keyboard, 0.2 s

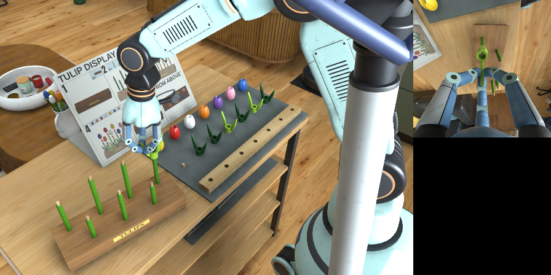R -158 628 645, -10 99 -8, 13 -6 -99, 3, tips 0 -10 147, 9 6 147, -7 4 147. Base. Camera 833, 0 68 73, 100 0 0

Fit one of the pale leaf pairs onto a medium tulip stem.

> f17 x3
